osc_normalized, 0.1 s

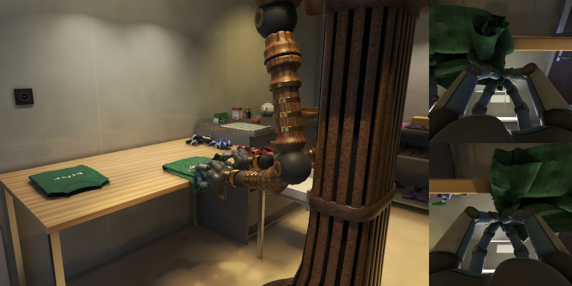R 598 -102 859, 99 0 -17, 12 71 70, 5, tips 0 -14 174, 12 2 170, 2 10 172, -10 -3 172. L 575 103 854, 100 -1 -9, -6 70 -71, 9, tips 0 16 174, 13 2 172, 1 -13 172, -13 2 172. Base. Camera -463 1078 1319, 68 -70 -22, -72 -69 0

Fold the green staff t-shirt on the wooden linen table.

[-0.003, -0.002, -0.010, 0.003, 0.015, 0.000, 1.00, 0.000, 0.000, 0.000, 0.000, 0.000, 0.000, 0.000, 0.000, 0.000, 0.000, 0.000, 0.000, -0.003, -0.002, -0.009, 0.001, 0.008, 0.000, 1.00, 0.000, 0.000, 0.000, 0.000, 0.000, 0.000, 0.000, 0.000, 0.000, 0.000, 0.000, 0.000, 0.000, 0.000, 0.000]
